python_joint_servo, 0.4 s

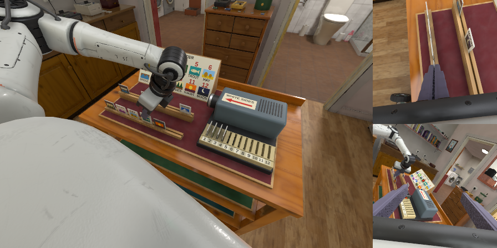R joints 25 33 35 122 -66 93 -45, 379 -229 356, 37 92 -7, 86 -32 41, 128. L joints 110 64 -120 122 -100 104 159, 345 413 69, -11 50 -86, 97 23 0, 1. Torso joints 279. Base. Head 39 49. Camera 131 49 465, 51 41 -75, 63 -78 0
right.servo_j([0.430, 0.577, 0.609, 2.137, -1.150, 1.616, -0.782])
right.gripper.move(0.128)
left.servo_j([1.928, 1.123, -2.100, 2.135, -1.744, 1.818, 2.768])
left.gripper.move(0.001)
torso.move(0.279)
base.move(0.000, 0.000, 0.000)
head.move(0.676, 0.850)

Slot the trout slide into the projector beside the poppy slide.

left.servo_j([2.050, 1.165, -2.009, 2.204, -1.682, 1.938, 2.613])
left.gripper.move(0.000)
head.move(0.675, 0.850)
